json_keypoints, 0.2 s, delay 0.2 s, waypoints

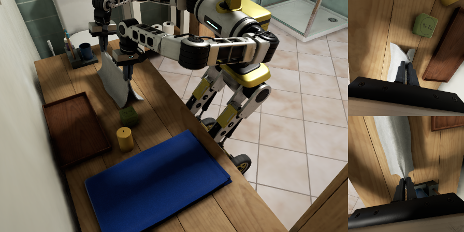R 496 -308 129, 18 1 -98, 98 5 18, 6. L 479 -47 131, 18 1 -98, 98 5 18, 7. Base. Camera 711 786 794, -32 -60 -73, -88 48 -1
{"right": {"points": [474.8, -308.4, 247.1, 483.0, -308.2, 126.7, 508.6, -306.8, 131.2]}, "left": {"points": [456.9, -47.6, 249.0, 492.1, -46.0, 133.5, 466.0, -47.3, 128.6]}, "base": [0.0, 0.0, 0.000]}

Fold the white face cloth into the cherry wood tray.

{"right": {"points": [497.5, -285.3, 288.9, 528.9, -284.1, 172.4, 551.9, -283.0, 181.3]}, "left": {"points": [482.1, -23.7, 290.5, 537.5, -21.3, 183.3, 513.5, -22.3, 174.0]}, "base": [-0.3, 0.0, 0.000]}
